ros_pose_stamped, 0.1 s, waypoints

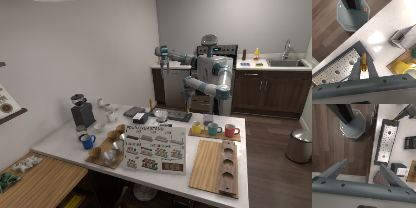R 511 -119 357, 0 0 -100, 75 67 0, 128. L 466 234 132, 0 0 -100, -26 97 0, 21. Base. Camera 1239 1510 923, -30 -84 -45, -92 38 -10
right_pose: {position: {x: 0.5107, y: -0.1186, z: 0.3571}, orientation: {x: 0.409, y: 0.913, z: 0.000, w: 0.000}}
right_gripper: {position: 0.1280}
left_pose: {position: {x: 0.4659, y: 0.2337, z: 0.1321}, orientation: {x: 0.129, y: -0.992, z: -0.001, w: 0.001}}
left_gripper: {position: 0.0212}
base: {forward: 0.0000, left: 0.0000, turn_left: 0.000}

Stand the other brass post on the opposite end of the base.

right_pose: {position: {x: 0.5106, y: -0.1182, z: 0.3575}, orientation: {x: 0.409, y: 0.912, z: -0.003, w: -0.004}}
left_pose: {position: {x: 0.4659, y: 0.2337, z: 0.1221}, orientation: {x: 0.129, y: -0.992, z: -0.001, w: 0.001}}
left_gripper: {position: 0.0113}
base: {forward: 0.0000, left: -0.0001, turn_left: 0.001}
